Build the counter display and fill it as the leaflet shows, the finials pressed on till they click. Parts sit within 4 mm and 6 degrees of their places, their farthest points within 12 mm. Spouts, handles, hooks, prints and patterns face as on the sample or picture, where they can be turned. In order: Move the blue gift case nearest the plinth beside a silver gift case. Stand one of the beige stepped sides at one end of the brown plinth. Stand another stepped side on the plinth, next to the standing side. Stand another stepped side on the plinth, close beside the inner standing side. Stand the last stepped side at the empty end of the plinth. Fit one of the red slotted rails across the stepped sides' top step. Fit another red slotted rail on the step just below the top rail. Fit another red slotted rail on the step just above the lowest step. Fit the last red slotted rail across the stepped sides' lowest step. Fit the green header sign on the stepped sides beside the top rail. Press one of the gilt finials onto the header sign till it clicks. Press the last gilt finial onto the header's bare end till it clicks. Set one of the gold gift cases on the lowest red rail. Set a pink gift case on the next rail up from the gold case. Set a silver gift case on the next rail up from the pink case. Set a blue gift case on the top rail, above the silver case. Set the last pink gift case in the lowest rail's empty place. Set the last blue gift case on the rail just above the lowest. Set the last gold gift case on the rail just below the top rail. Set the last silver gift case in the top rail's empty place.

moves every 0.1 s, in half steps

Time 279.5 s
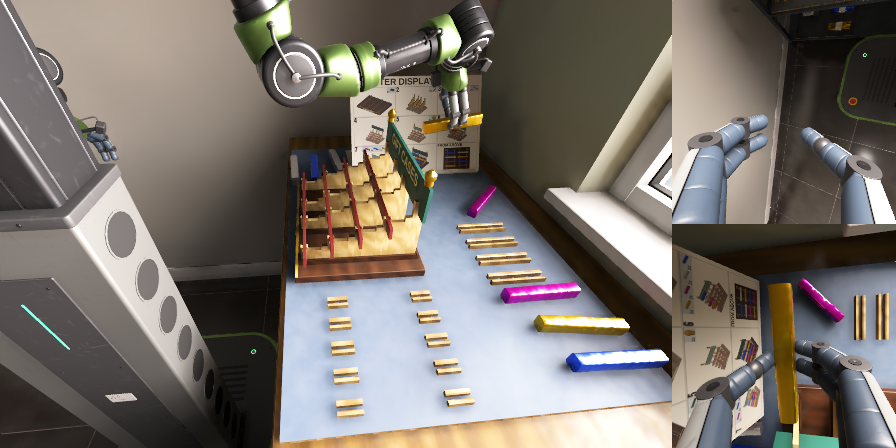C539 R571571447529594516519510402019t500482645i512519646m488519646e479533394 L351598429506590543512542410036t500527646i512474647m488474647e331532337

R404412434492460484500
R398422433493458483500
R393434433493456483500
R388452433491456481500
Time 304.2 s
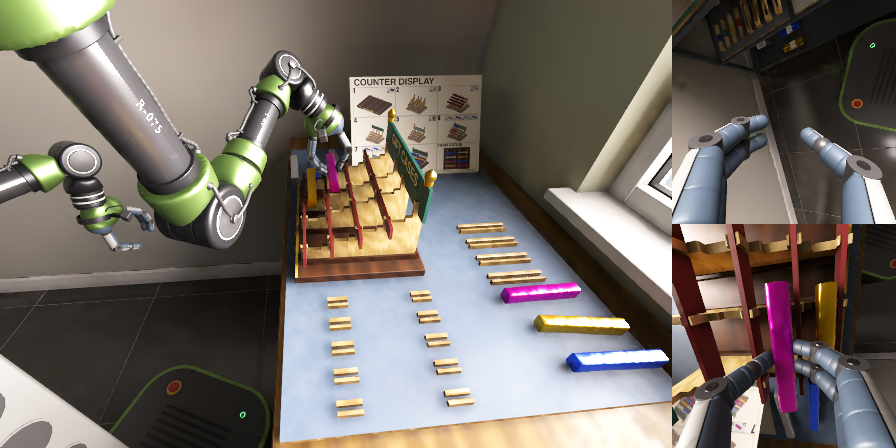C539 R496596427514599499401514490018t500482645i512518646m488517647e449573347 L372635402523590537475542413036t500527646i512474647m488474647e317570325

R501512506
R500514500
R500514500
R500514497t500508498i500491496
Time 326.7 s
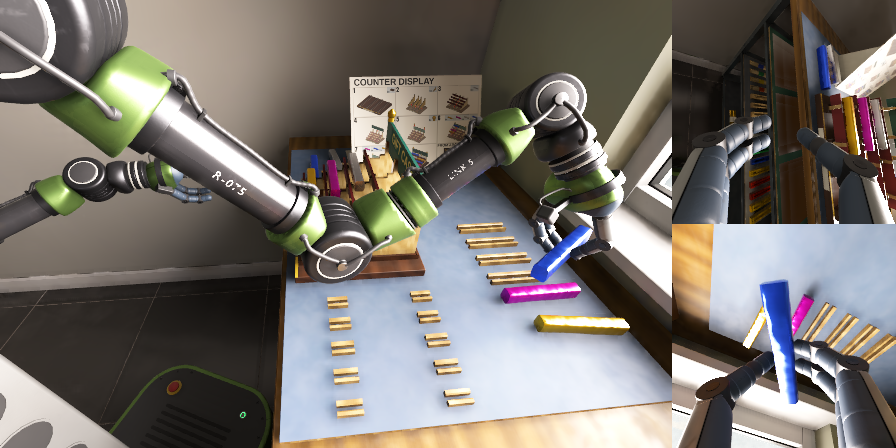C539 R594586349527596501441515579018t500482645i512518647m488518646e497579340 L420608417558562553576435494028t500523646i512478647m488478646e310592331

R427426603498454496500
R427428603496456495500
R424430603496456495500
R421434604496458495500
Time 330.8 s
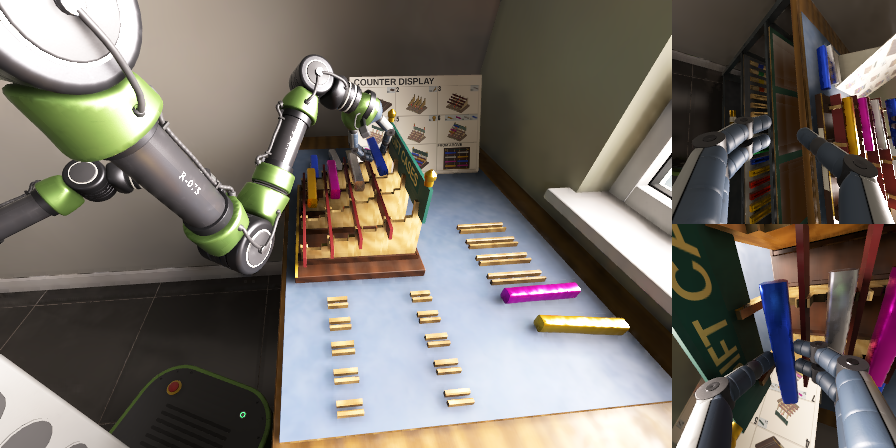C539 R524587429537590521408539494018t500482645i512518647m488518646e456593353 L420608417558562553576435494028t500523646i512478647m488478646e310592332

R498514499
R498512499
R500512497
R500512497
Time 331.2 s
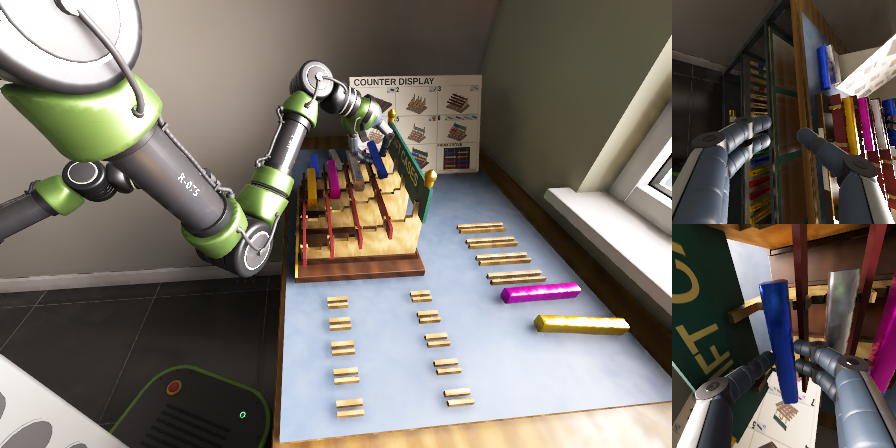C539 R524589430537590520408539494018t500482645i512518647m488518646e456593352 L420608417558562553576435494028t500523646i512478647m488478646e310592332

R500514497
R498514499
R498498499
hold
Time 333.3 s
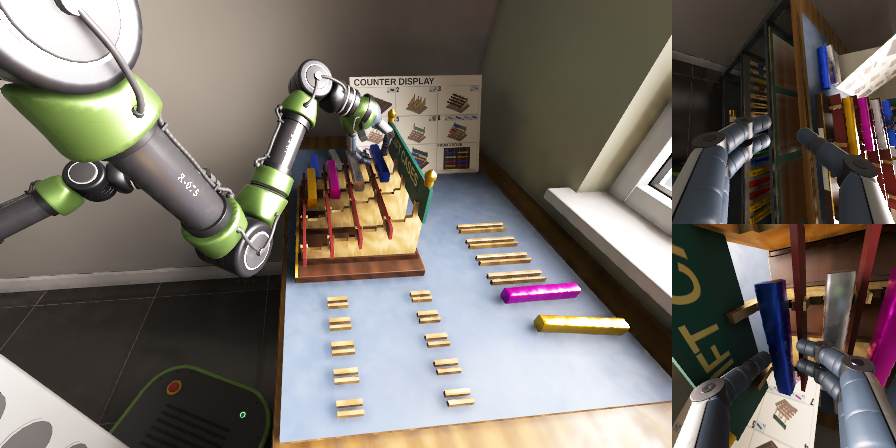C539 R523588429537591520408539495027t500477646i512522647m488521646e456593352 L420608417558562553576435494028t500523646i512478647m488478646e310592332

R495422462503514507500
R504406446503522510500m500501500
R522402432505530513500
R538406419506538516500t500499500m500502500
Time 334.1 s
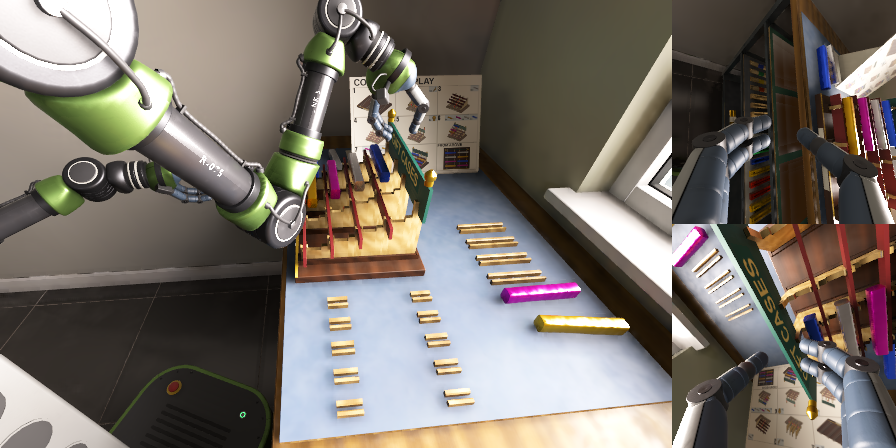C539 R535563407530594515407525528035t500474646i512526647m488526647e472584363 L420608417558562553576435494028t500523646i512478647m488478646e310592331

R601490400508540516500
R601504400510540514500
R601516400510538514500
R598524400510538514500
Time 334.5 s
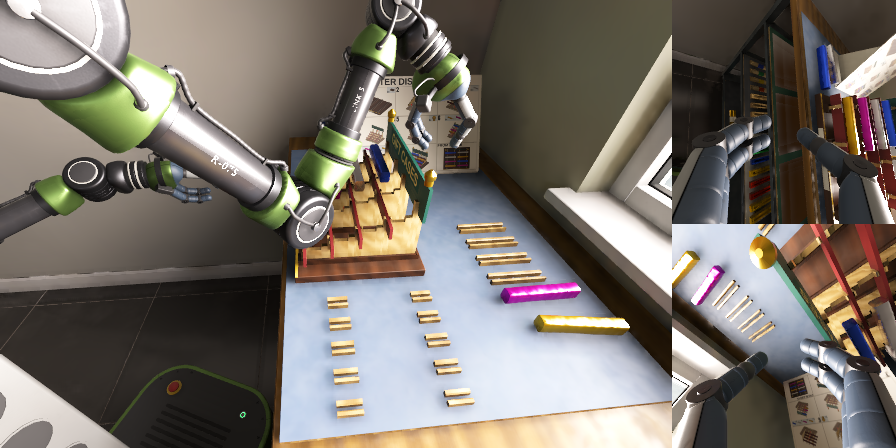C539 R551563392524596514414515548036t500473646i512526647m488526647e484581359 L420608417558562553576435494028t500523646i512478647m488478646e310592331

R594534400508538516500
R591542400507538515500
R588550401507540515500
R586556404508542513500
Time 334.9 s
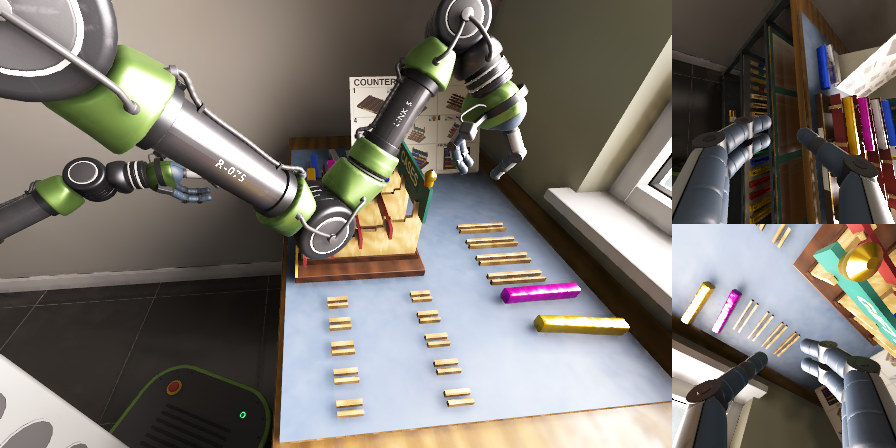C539 R565569378519597514423506564036t500473646i512526647m488526647e492579351 L420608417558562553576435494028t500523646i512478647m488478646e310592331

R585562408507544515500
R584568413507544515500
R581572420506544516500
R578576428504544515500
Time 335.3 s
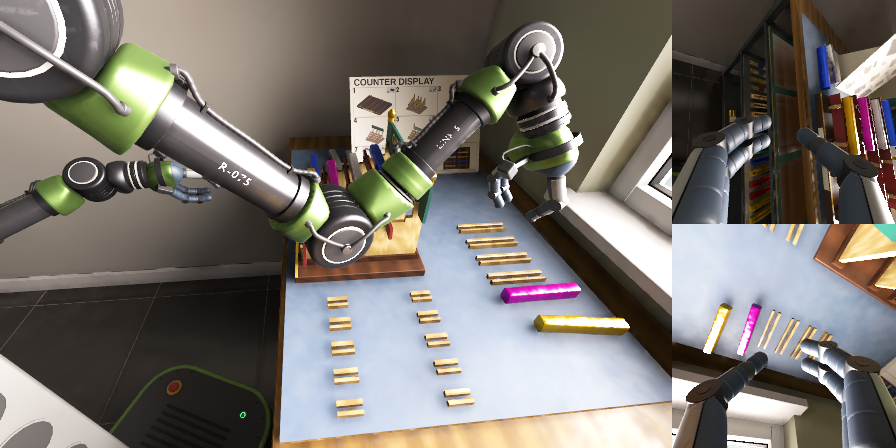C539 R581581362512598514444496582036t500473646i512526647m488526647e499576344 L420608417558562553576435494028t500523646i512478647m488478646e310592331

R576578441501546516500
R574580455498546516500
R574582469498546516500
R569582478497544518500
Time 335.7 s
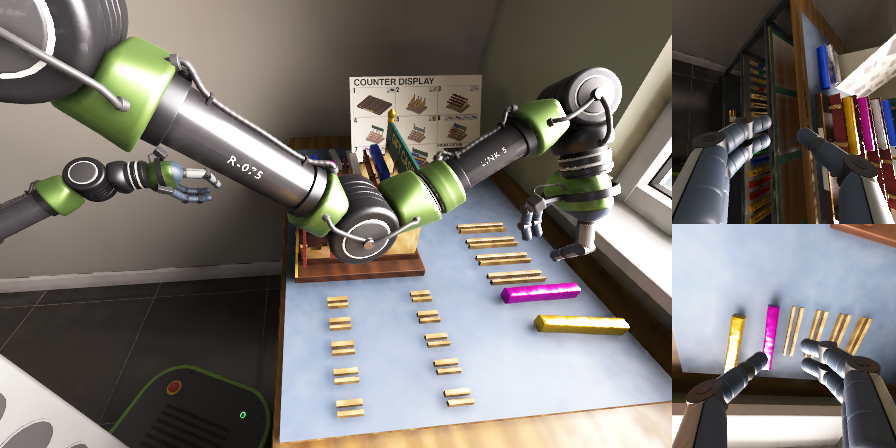C539 R594594354506599511467491594036t500473646i512526647m488526647e508569342 L420608417558562553576435494028t500523646i512478647m488478646e310592331

R558580487497538515500
R547574492496532512500
R530562496499522509500
R514546498
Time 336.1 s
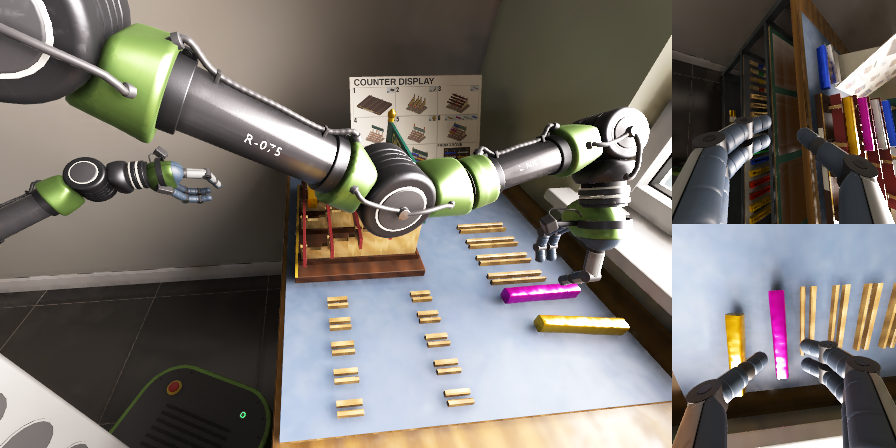C539 R603607353499600509487491599036t500473646i512526647m488526647e518557342 L420608417558562553576435494028t500523646i512478647m488478646e310592331

R504530498
hold
hold
hold
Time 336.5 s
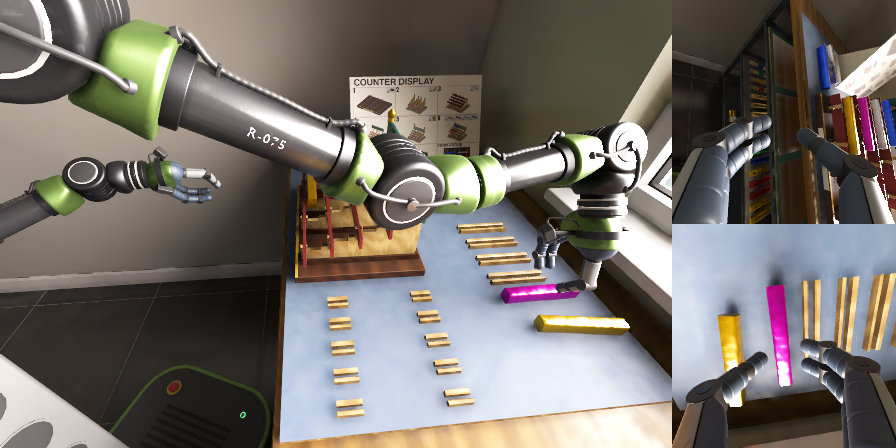C539 R604611352499600509489491599036t500473646i512526647m488526647e519555342 L420608417558562553576435494028t500523646i512478647m488478646e310592331

hold
hold
hold
R496496499
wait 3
R497504498
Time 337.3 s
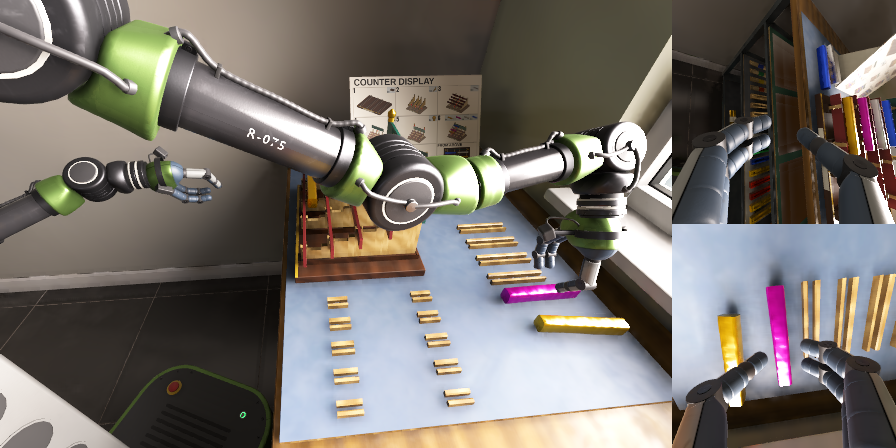C539 R604611353499600509489491599036t500473646i512526647m488526647e519555342 L420608417558562553576435494028t500523646i512478647m488478646e310592331

R494512498498500499500
R494526498
R494536498
R495540497
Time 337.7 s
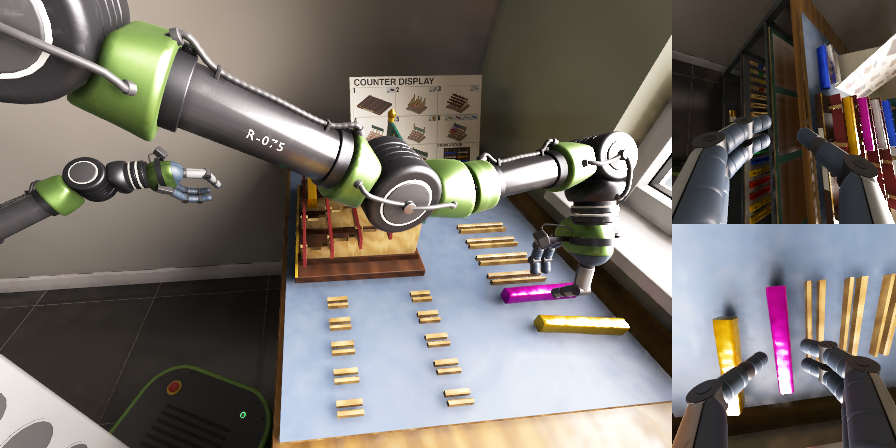C539 R603616352499600509489491599036t500473646i512526647m488526647e518556343 L420608417558562553576435494028t500523646i512478647m488478646e310592331

R497540498
R497534498
R498526499
hold
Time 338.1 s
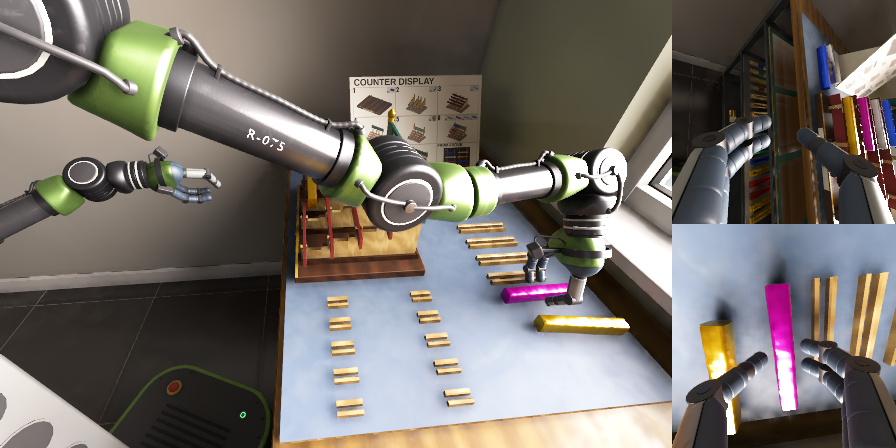C539 R603621352499600509489491599036t500473646i512526647m488526647e519556343 L420608417558562553576435494028t500523646i512478647m488478646e310592331

R497506500
R496500499
Rt500505500i500495500m500496500
R497498498t500506500i500494500m500495500
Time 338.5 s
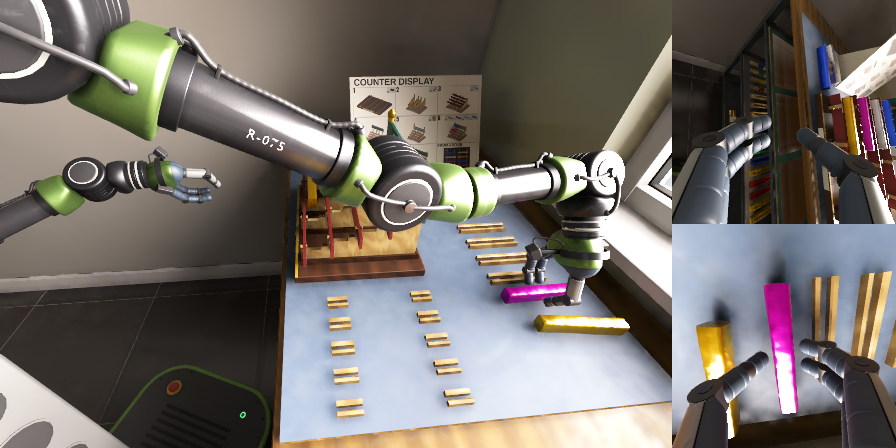C539 R603622352499600509489491599031t500476646i512524647m488524647e518556343 L420608417558562553576435494028t500523646i512478647m488478646e310592331

Rt500506500i500494500m500495500
Rt500506500i500494500m500495500
Rt500506500i500494500m500495500
Rt500503500i500497500m500495500
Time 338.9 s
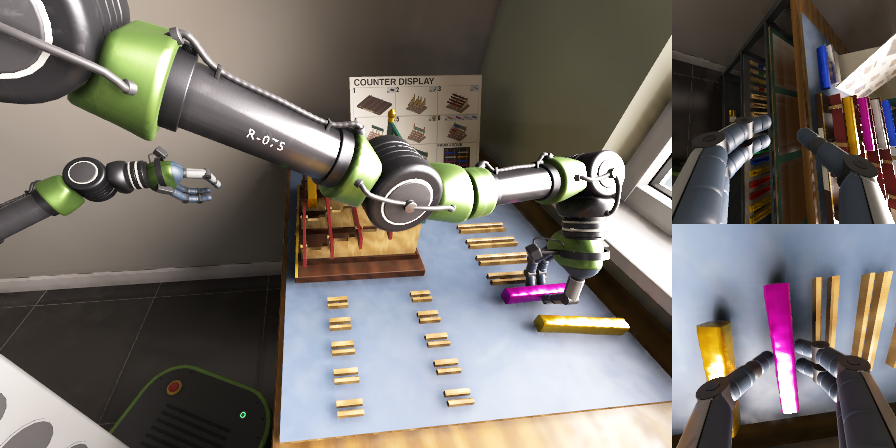C539 R603622352499600509489491599021t500481646i512519647m488520647e519556343 L420608417558562553576435494028t500523646i512478647m488478646e310592331

Rt500503499i500497499m500499500
Rt500507497i500494497m500496498
Rt500511495i500491496m500493497
Rt500512495i500490497m500492497
R496494499t500511496
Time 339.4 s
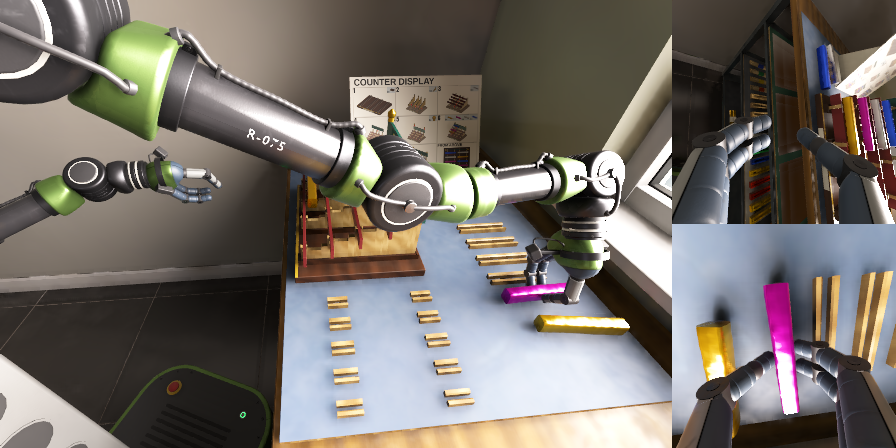C539 R603622352499600509489491599019t500483645i512518647m488519646e519556343 L420608417558562553576435494028t500523646i512478647m488478646e310592331

R496486499
R494474498
R483460493497494500500
R465448487496488502500
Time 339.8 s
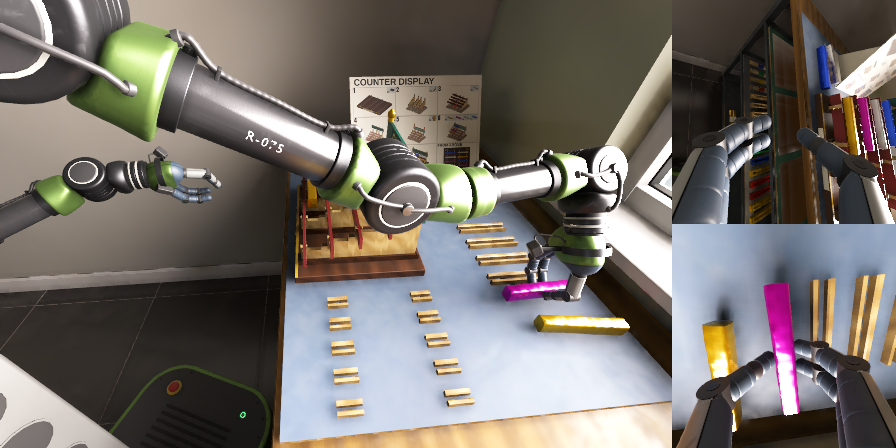C539 R603619352499600508488492599018t500483645i512518647m488519646e517557342 L420608417558562553576435494028t500523646i512478647m488478646e310592331

R439440479493478503500
R416436470492468504500
R397434461490460503500
R386436456489456505500
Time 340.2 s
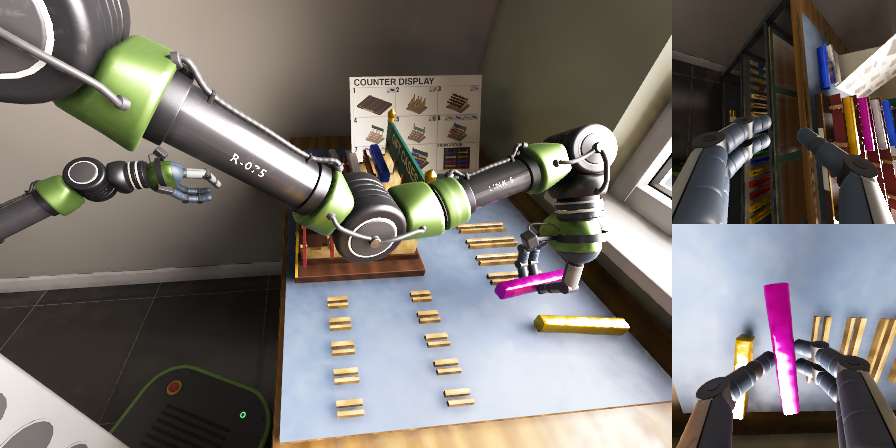C539 R592610348497600504473495596018t500483645i512518647m488519646e507571340 L420608417558562553576435494028t500523646i512478647m488478646e310592331

R383438451489454502500
R381440450490452503500
R384444449490450503500
R387446449490450503500
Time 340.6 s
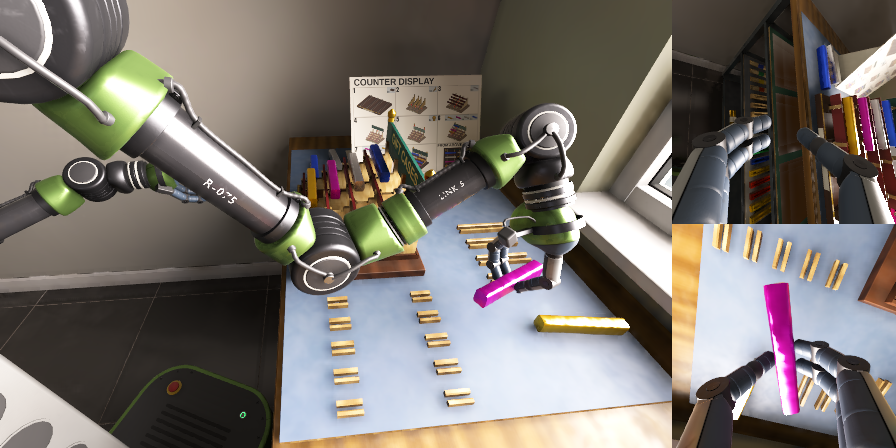C539 R575601341496600498452500588018t500483645i512518647m488519646e492583336 L420608417558562553576435494028t500523646i512478647m488478646e310592331

R392450452492450501500
R395452457494450501500
R401454464494450501500
R406456473494450501500
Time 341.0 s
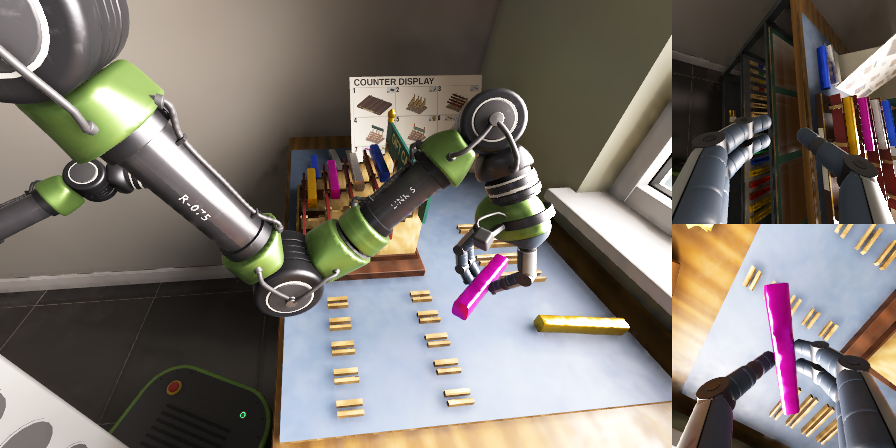C539 R556592333497600493427503569018t500483645i512518647m488519646e480591332 L420608417558562553576435494028t500523646i512478647m488478646e310592332

R413458485494452501500
R419462496496452499500
R425464513498450499500
R429468528498450499500
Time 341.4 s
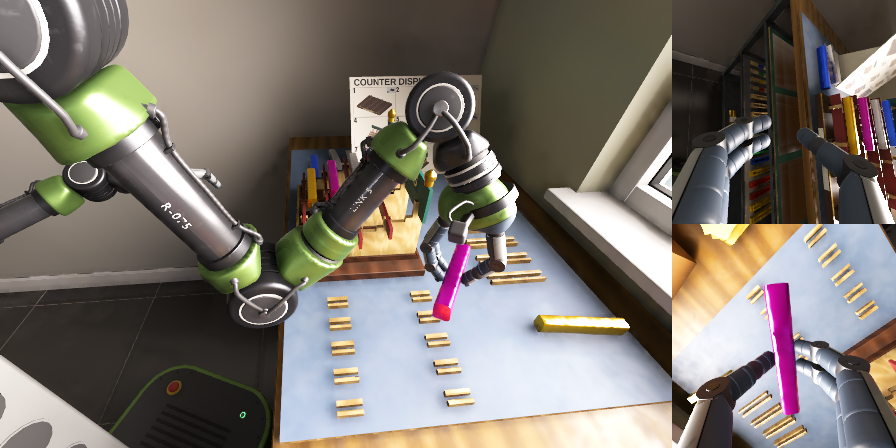C539 R543586331500599490411505546018t500483645i512518647m488519646e471594330 L420608417558562553576435494028t500523646i512478647m488478646e310592332

R430470546500450497500
R431474566500452497500
R432478592501456496500
R434484610501460496500
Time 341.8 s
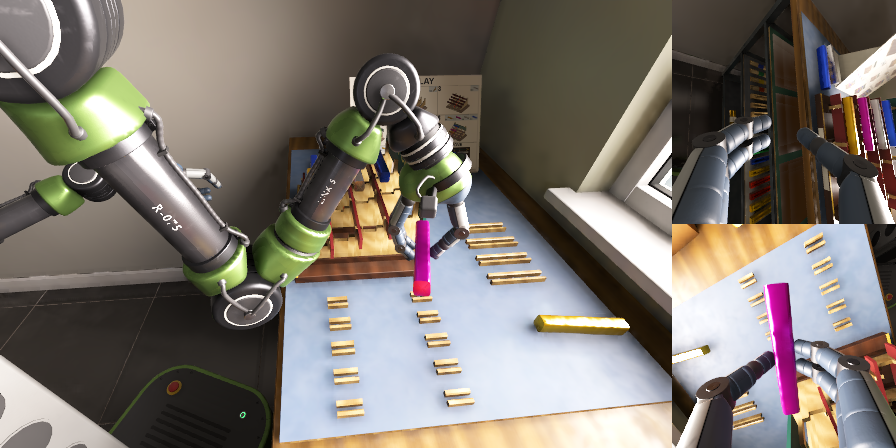C539 R532582341505599490402507520018t500483645i512518647m488519646e464596331 L420608417558562553576435494028t500523646i512478647m488478646e310592332

R436490621503468495500
R440498626503474495500
R438502628505480496500
R437508627505484496500
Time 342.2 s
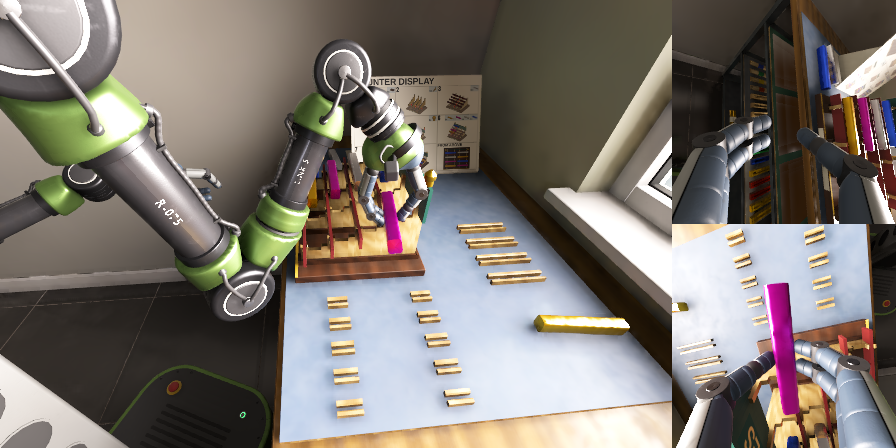C539 R522581361510599492401510504018t500483645i512518647m488519646e459597335 L420608417558562553576435494028t500523646i512478647m488478646e310592332

R430516622505486496500t500509497i500490496m500492497
R422524614505488496500
R408534594507490497500
R395544572508490499500
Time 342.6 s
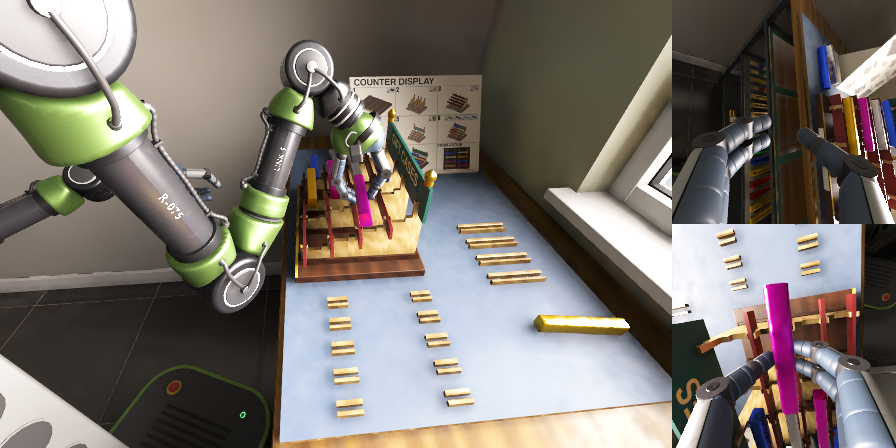C539 R510585380512599495401512497018t500483645i512518646m488518646e453597338 L420608417558562553576435494028t500523646i512478647m488478646e310592332

R385554541508490499500
R385562514507490500500
R399564494506492502500
R419562486
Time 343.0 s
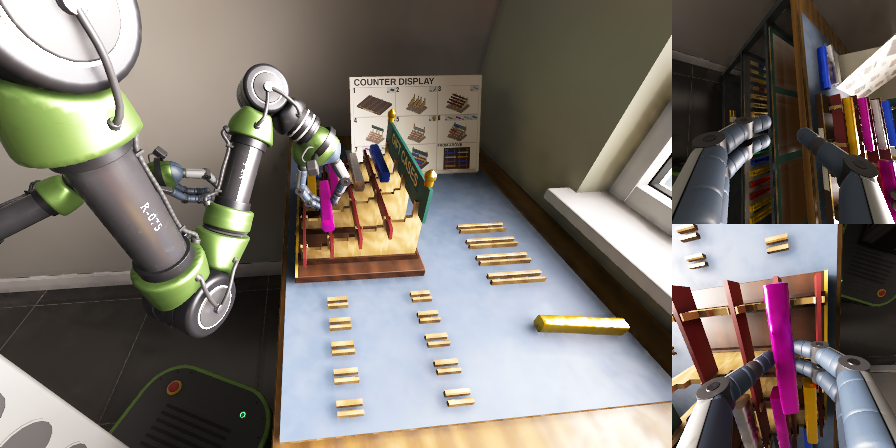C539 R494593385513599499401513493018t500483645i512518646m488518646e443599325 L420608417558562553576435494028t500523646i512478647m488478646e310592332

R446552486
R471542492502498501500
R488528496
hold
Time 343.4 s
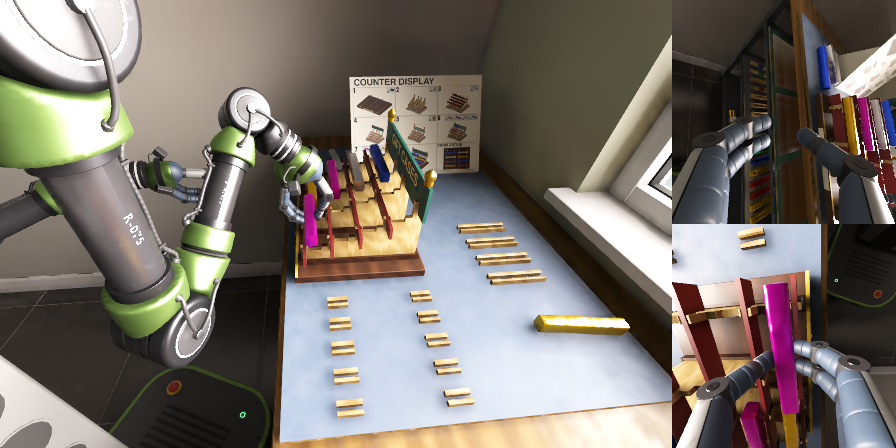C539 R485602384513599500401513491018t500483645i512518646m488518646e440599315 L420608417558562553576435494028t500523646i512478647m488478646e310592332

R498504499502500501500
hold
hold
hold
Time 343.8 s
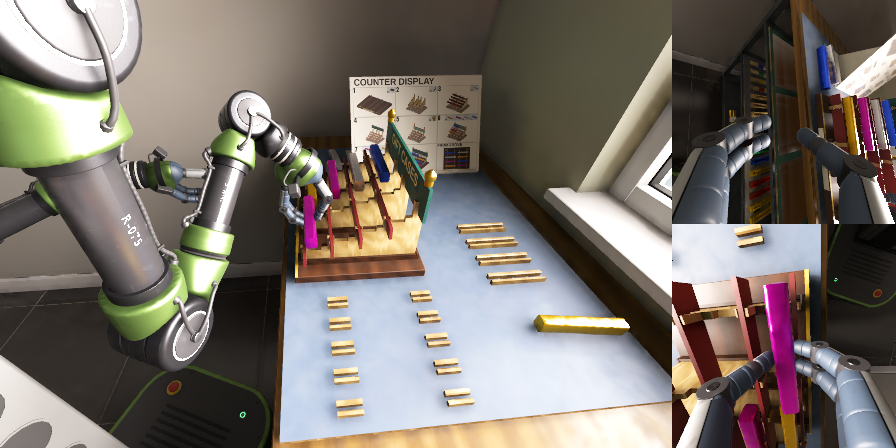C539 R485602384512599501401512491018t500483645i512518646m488518646e439599315 L420608417558562553576435494028t500523646i512478647m488478646e310592332

hold
hold
R501500498
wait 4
R501502498496502499500
R501504498491506499500
R501508498
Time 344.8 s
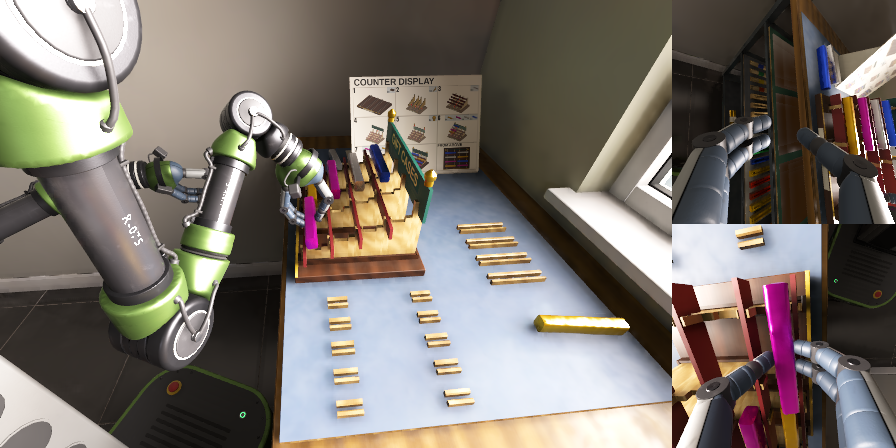C539 R486603383512599499401512492018t500483645i512518646m488518646e440599315 L420608417558562553576435494028t500523646i512478647m488478646e310592332

R501510498
R501512498
R500512497
R500512497
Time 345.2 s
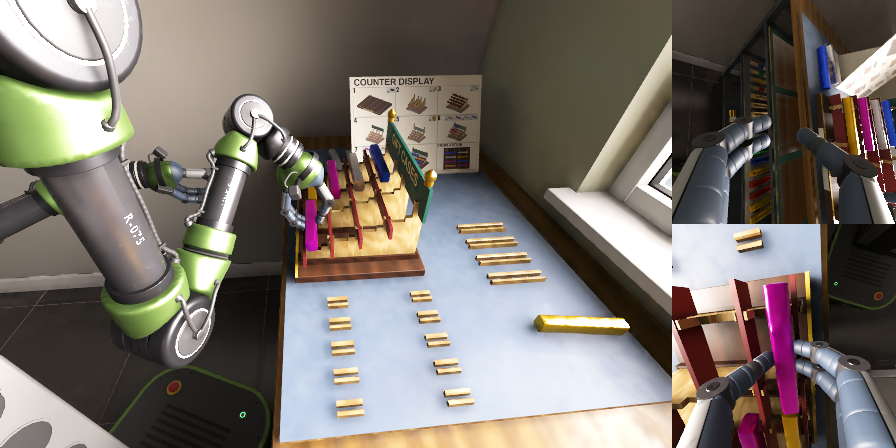C539 R486605383513599497401512493018t500483645i512518646m488518646e440599315 L420608417558562553576435494028t500523646i512478647m488478646e310592332

R498514499
R498514499
R498514499
hold
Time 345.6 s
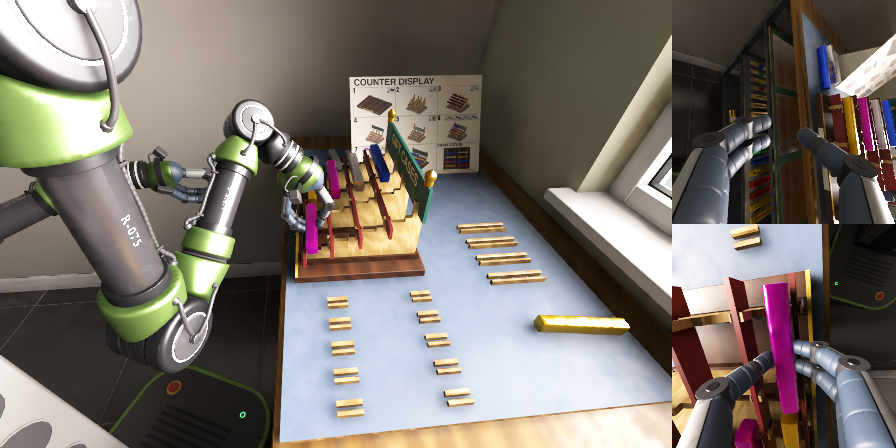C539 R486607383513599497401513493018t500482645i512517646m488518646e439599314 L420608417558562553576435494028t500523646i512478647m488478646e310592332

R498498499i500492498m500493498
hold
hold
R498496499
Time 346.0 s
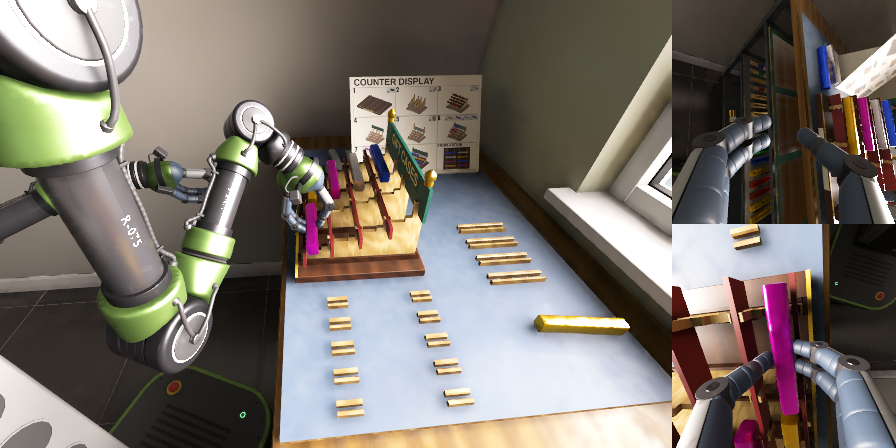C539 R486607383513599497401512493019t500482645i512517646m488518646e439599314 L420608417558562553576435494028t500523646i512478647m488478646e310592332

hold
hold
Rt500507498i500495499m500495499
Rt500502500i500499500m500499500
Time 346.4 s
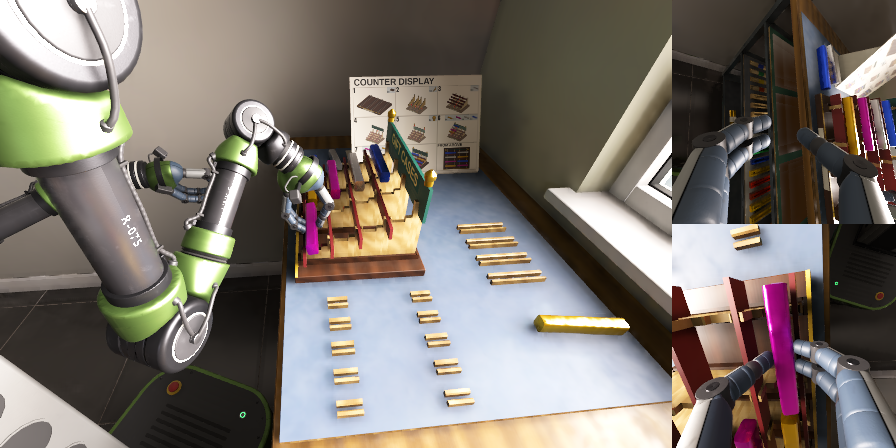C539 R486607383513599497401512493019t500482645i512518647m488518646e439599314 L420608417558562553576435494028t500523646i512478647m488478646e310592332

Rt500499500i500501500m500501500
Rt500498500i500502500m500502500
Rt500497500i500503500m500503500
hold
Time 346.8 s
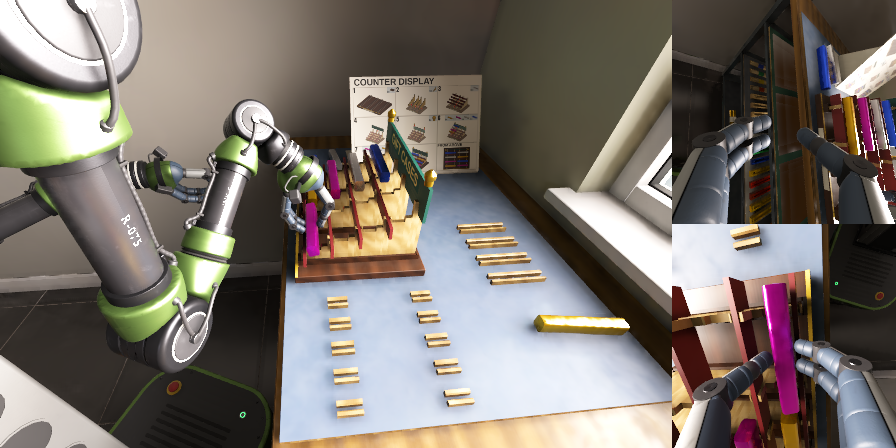C539 R486607383513599497401512493025t500479646i512520647m488521646e439599314 L420608417558562553576435494028t500523646i512478647m488478646e310592332

hold
Rm500499500
R498496499
R498486499
